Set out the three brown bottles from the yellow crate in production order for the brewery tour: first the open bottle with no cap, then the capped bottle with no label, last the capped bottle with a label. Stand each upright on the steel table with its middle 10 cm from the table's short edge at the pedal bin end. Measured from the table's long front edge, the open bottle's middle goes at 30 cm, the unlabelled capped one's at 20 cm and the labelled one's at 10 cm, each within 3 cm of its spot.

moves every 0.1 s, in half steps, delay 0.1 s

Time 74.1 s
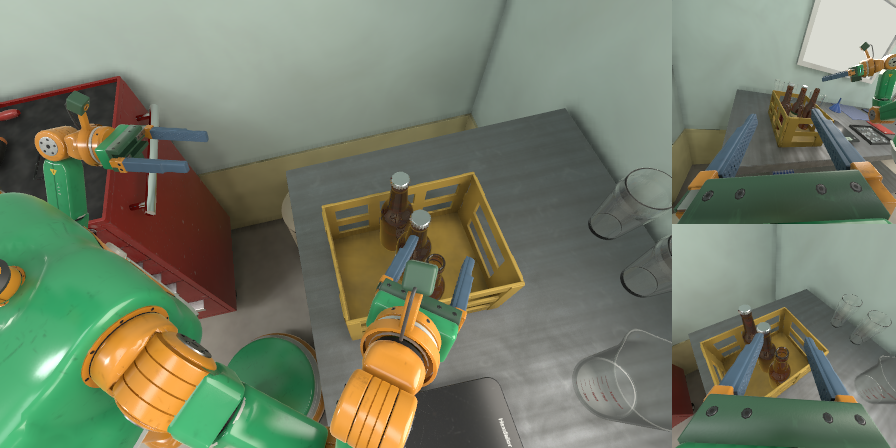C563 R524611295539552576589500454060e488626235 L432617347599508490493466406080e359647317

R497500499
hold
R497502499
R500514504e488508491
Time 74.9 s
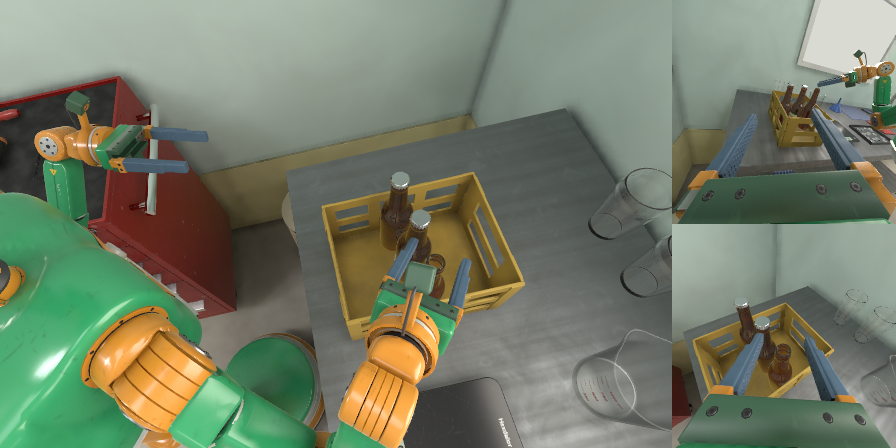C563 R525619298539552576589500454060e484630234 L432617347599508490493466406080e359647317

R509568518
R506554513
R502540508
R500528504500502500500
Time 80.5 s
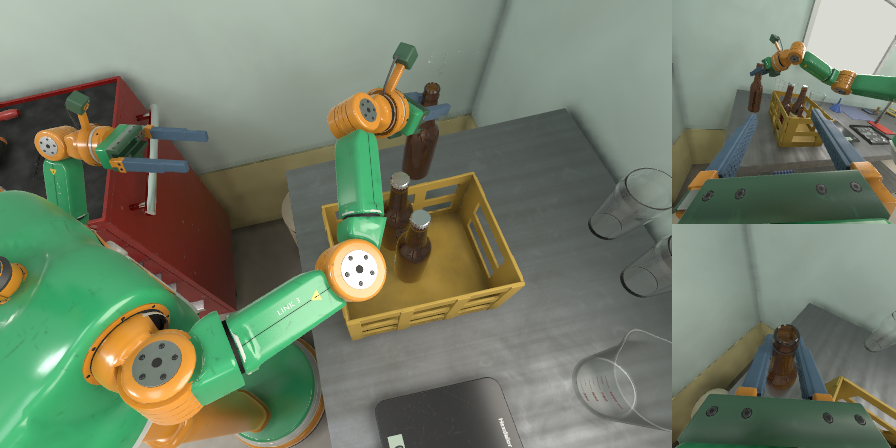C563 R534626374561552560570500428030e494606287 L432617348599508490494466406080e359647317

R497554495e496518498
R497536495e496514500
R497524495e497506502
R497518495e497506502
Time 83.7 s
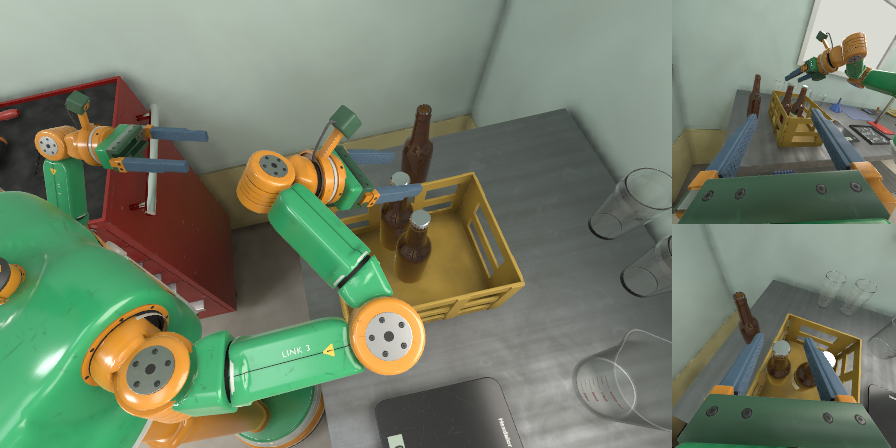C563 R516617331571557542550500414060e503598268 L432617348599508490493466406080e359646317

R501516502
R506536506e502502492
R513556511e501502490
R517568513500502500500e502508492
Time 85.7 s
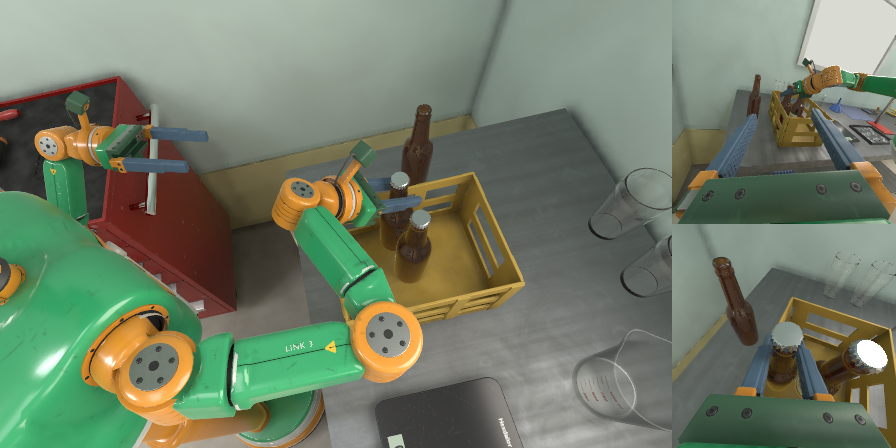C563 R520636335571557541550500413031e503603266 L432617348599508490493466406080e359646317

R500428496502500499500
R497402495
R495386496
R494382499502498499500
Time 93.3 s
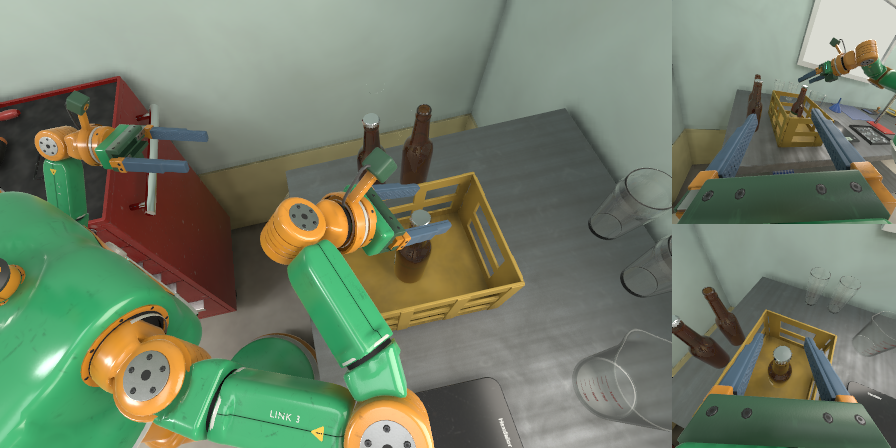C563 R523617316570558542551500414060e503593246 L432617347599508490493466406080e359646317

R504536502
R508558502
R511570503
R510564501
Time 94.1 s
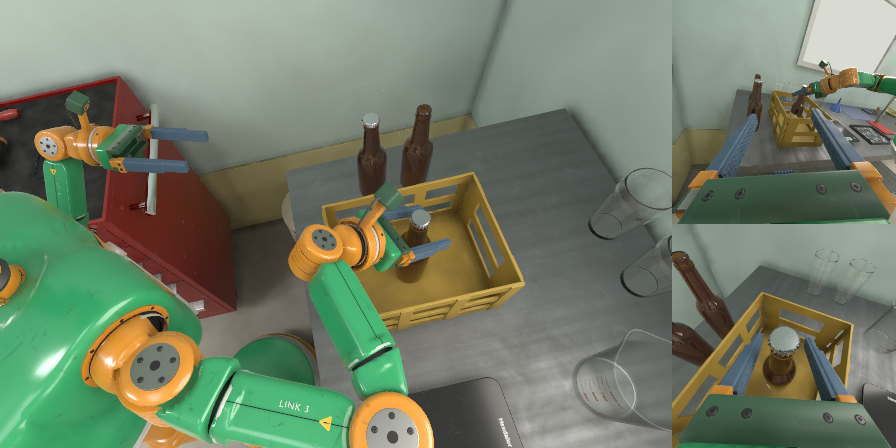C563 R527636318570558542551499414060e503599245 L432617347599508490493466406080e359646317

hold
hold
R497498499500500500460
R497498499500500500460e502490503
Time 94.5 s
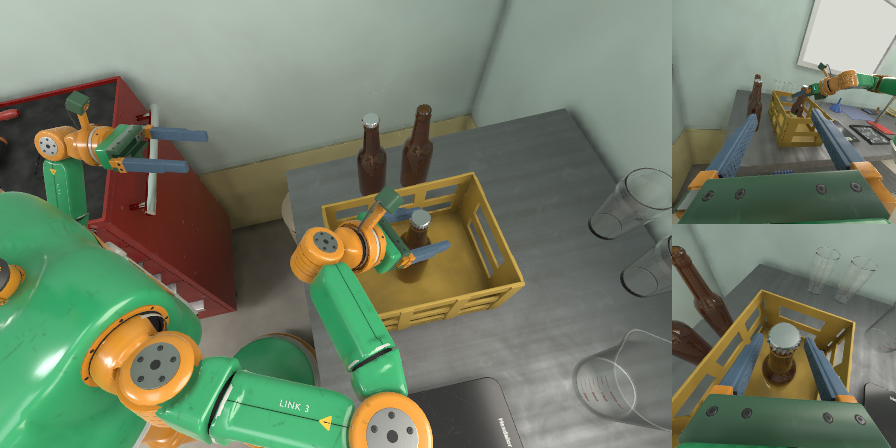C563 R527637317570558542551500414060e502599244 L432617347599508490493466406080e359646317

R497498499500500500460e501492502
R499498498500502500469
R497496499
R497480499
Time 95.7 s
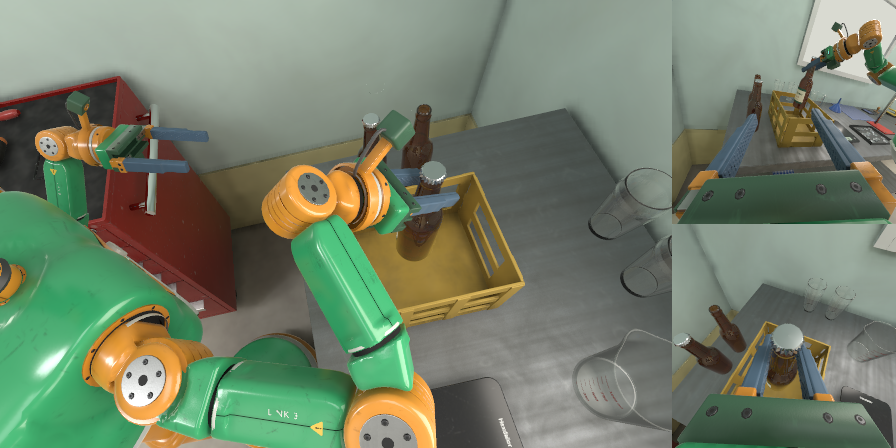C563 R527603317570559541551500414031e503589248 L432617347599508490493466406080e359646317

R497446502
R496472500e498484501
R494490499502498499500e500496496
R496496498e501502497
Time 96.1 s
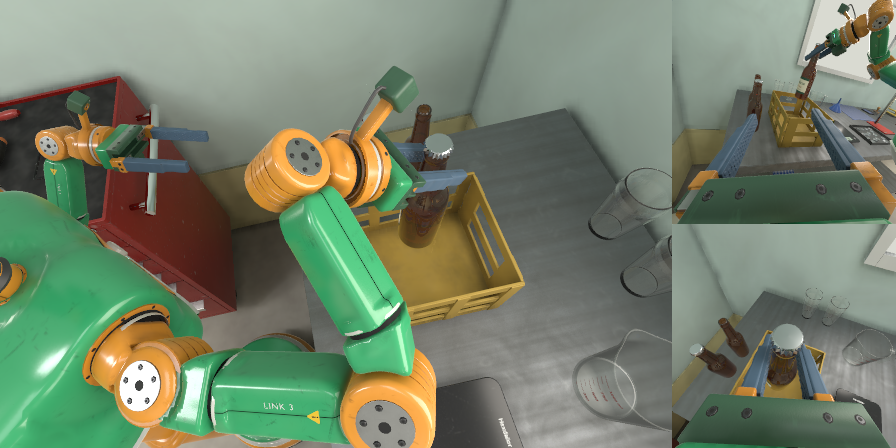C563 R527594318570558541551500414030e503585252 L432617348599508490493466406080e359646317

hold
R494496501
R482494513500496500500
R469492530500490500500
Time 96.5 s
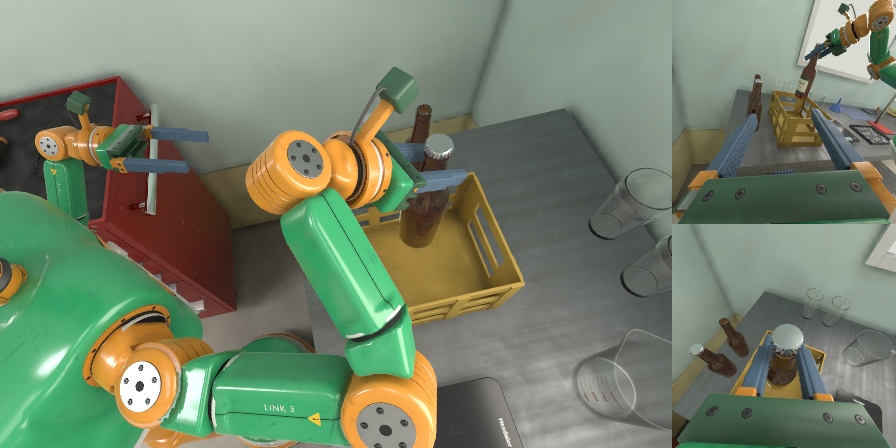C563 R527594318570558542552500414030e503585252 L432617347599508490493466406080e359646317

R451490554502482499500
R433488571502476499500
R422488583500472500500
R418490588500472500500
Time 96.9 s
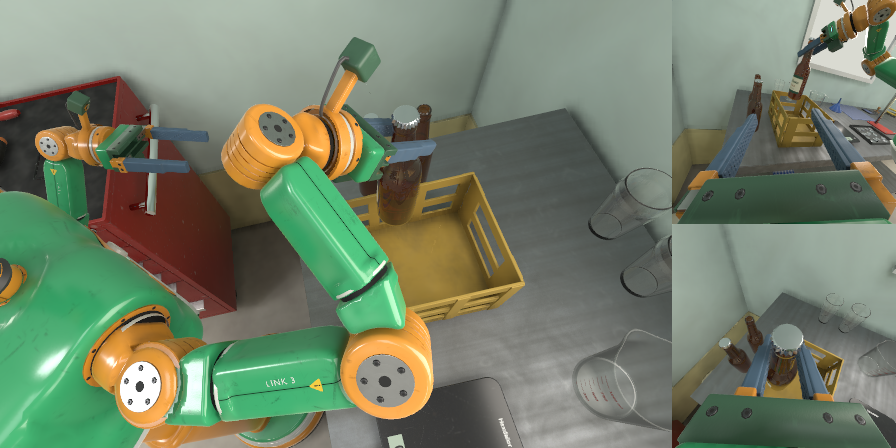C563 R516593330564558551563500422030e503583260 L432617347599508490494466406080e359646317

R416498589502474499500e480486571
R416510585502478499500e476490568
R418532576500478500500e476502564
R423552566501480502500e480518555
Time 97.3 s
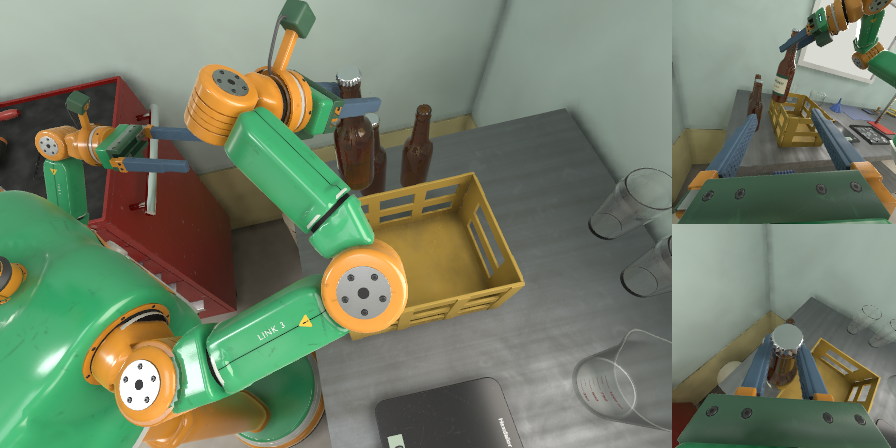C563 R500594349555557561575500433030e499580276 L432617348599508490494466406080e359647317

R435574554501484502500e485532544
R449590543500488500500
R461600531498490501500
R470604521
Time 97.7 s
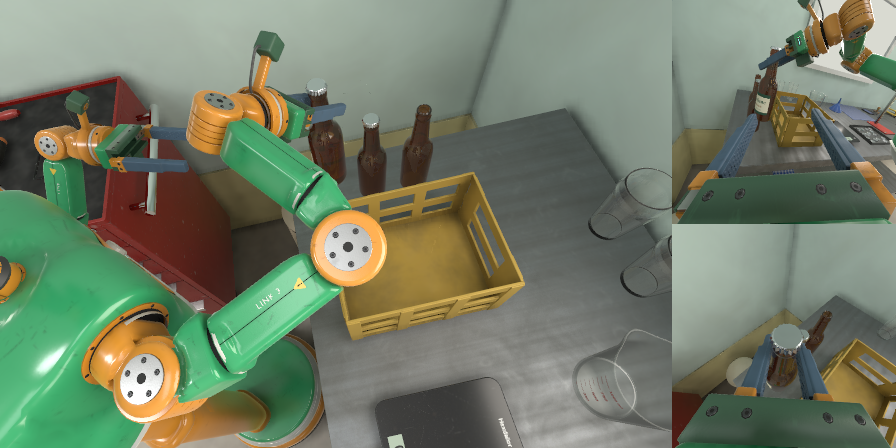C563 R488611362548557567581500442030e496586286 L432617348599508490494466406080e359646317

R480602510498496501500
R489592502
R495572496
R499550494
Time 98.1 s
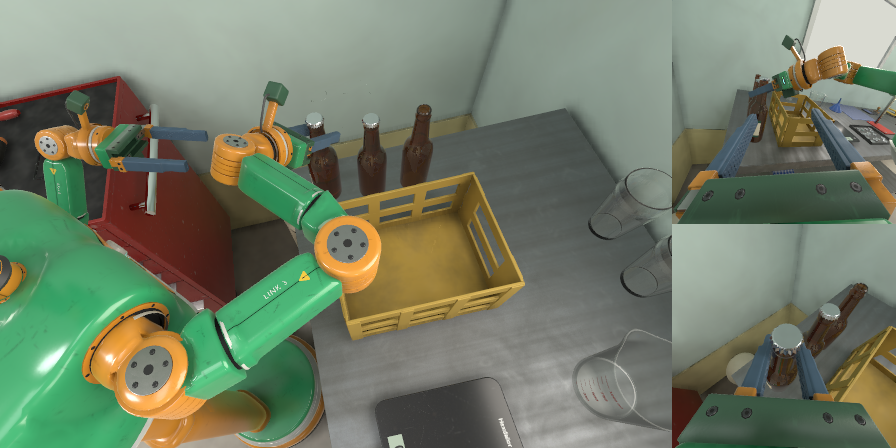C563 R484631365546557568583500444030e494597289 L432617348599508490494466406080e359646317

R499534494
R499522494
hold
hold
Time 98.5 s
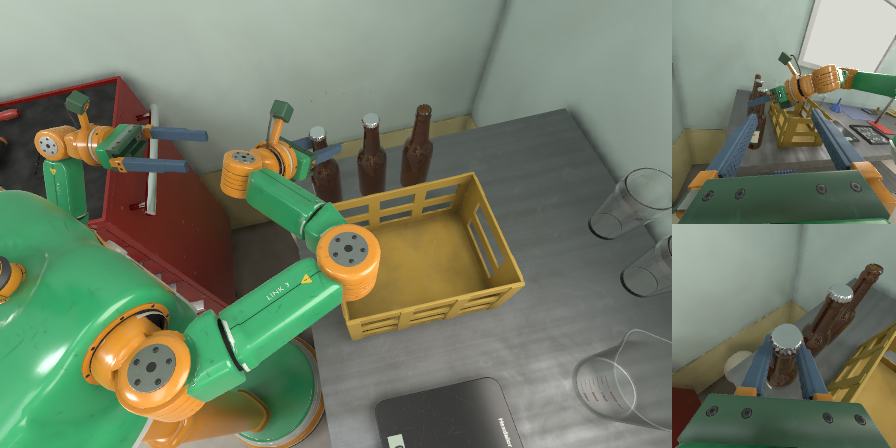C563 R484637365546557568583500444030e494602288 L432617348599508490493466406080e359646317

R499502498
hold
R501498497
hold
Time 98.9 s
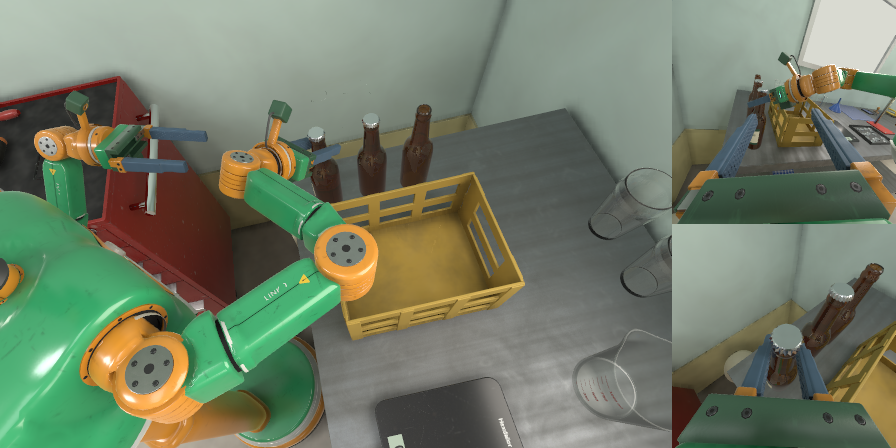C563 R484638365546558568583500444030e494602289 L432617348599508490493466406080e359646317

hold
hold
hold
hold
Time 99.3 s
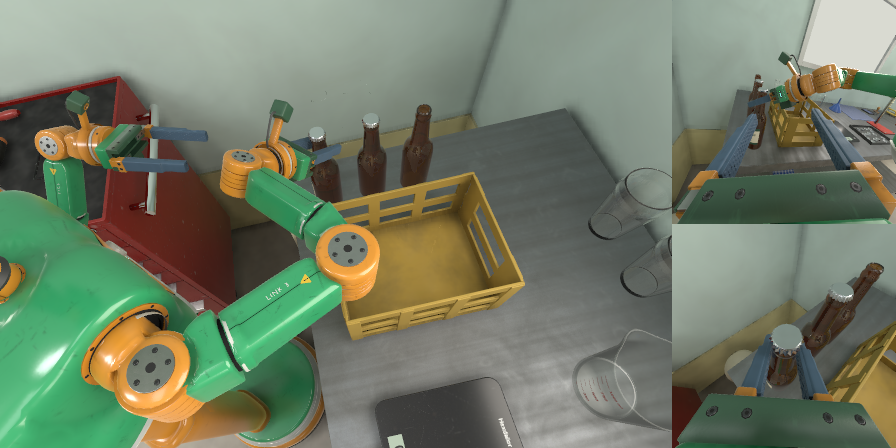C563 R484638365545558568583500444030e494602288 L432617348599508490493466406080e359646317

hold
hold
hold
R500498496500500500530
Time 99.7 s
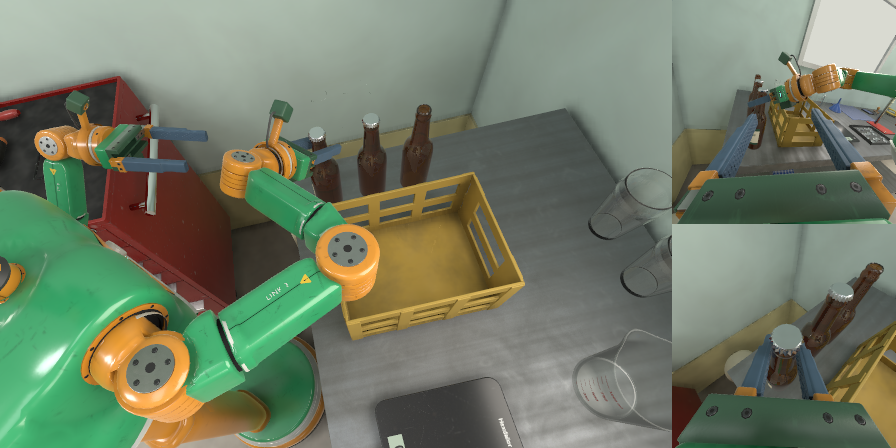C563 R484638365545558568583500444030e494602288 L432617348599508490493466406080e359646317

hold
hold
R499500498
R499498498500500500520
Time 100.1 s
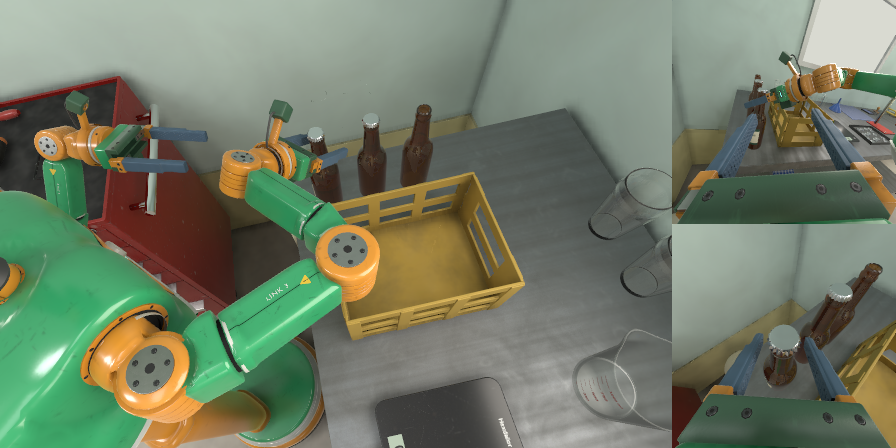C563 R484637364545558568583500444060e494602288 L432617348599508490493466406080e359646317

R497486495
R493468488
R486440478
R482418471
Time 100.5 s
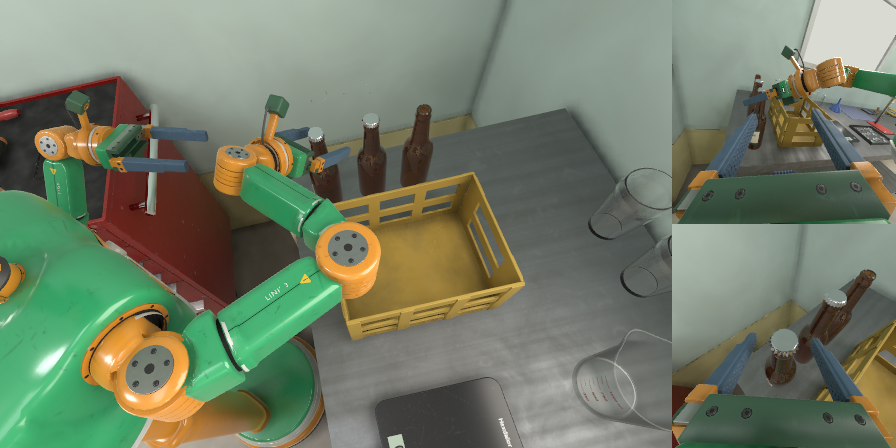C563 R483633363545558568583500444080e494600288 L432617348599508490493466406080e359646317

R478408469
R478412469e497442502
R483432475e498440497
R490454483
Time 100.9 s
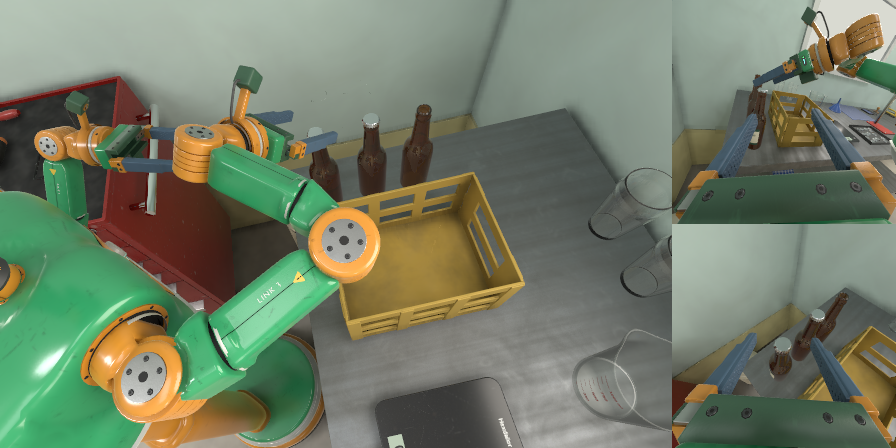C563 R479615357546558568583500444080e494590289 L432617348599507490493466406080e359647317

R494478490500500500500
R499492494
R501498497
hold
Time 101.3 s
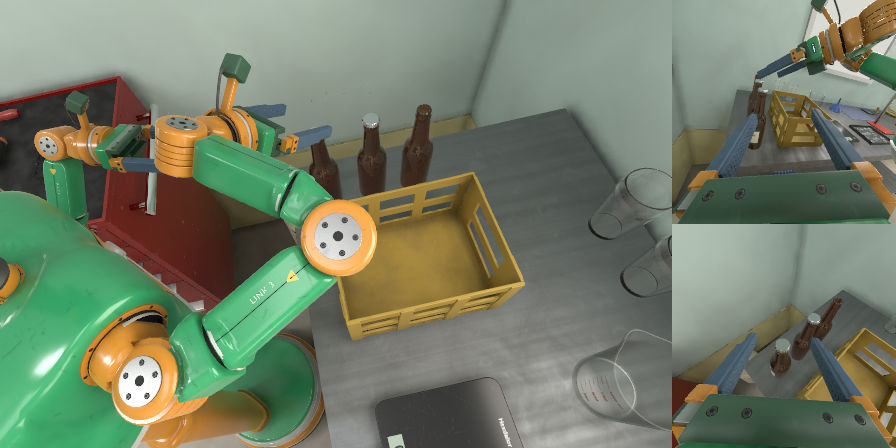C563 R478611355546558568583500444080e494585288 L432617348599508490493466406080e359646317

hold
hold
hold
hold
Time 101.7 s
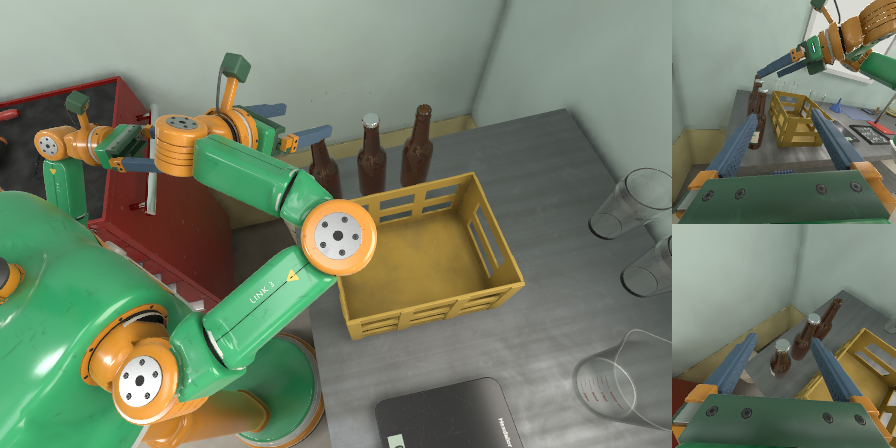C563 R478610355546558567583500444080e494585288 L432617348599508490493466406080e359646317

hold
hold
hold
hold
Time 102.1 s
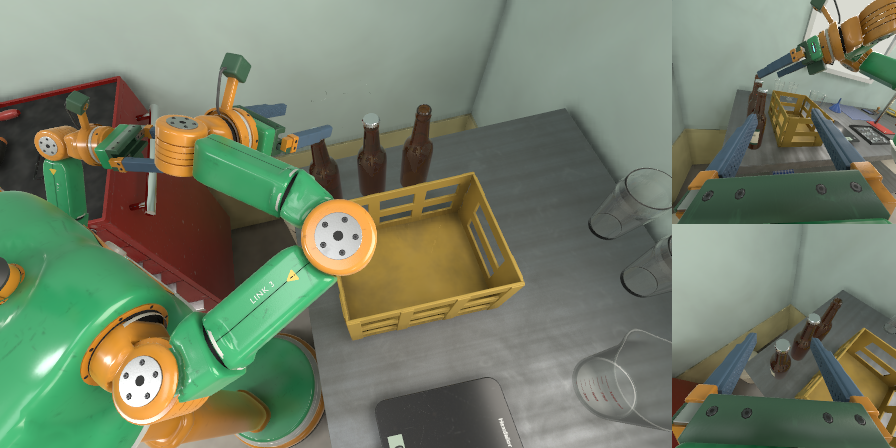C563 R478611355546558567583500444080e494585288 L432617348599508490493466406080e359646317

hold
hold
hold
hold
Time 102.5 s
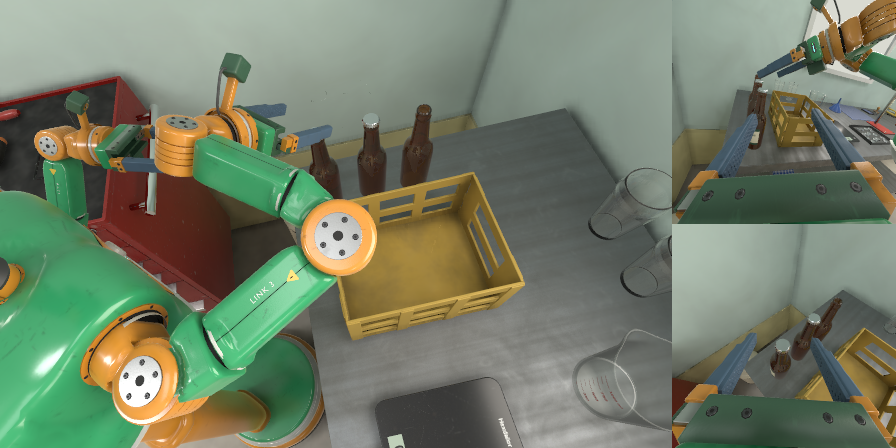C563 R478610355546558567583500444080e494585288 L432617348599508490493466406080e359646317

done
